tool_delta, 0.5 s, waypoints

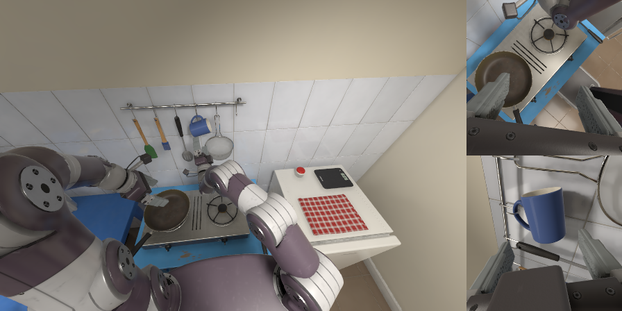R -164 533 606, -22 -33 92, 23 90 38, 94. L -275 509 314, 33 90 29, 62 3 -78, 94. Camera 1799, 0 71 70, 100 0 0

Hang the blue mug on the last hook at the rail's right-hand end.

R504509581527500501500 L500501500500500500500
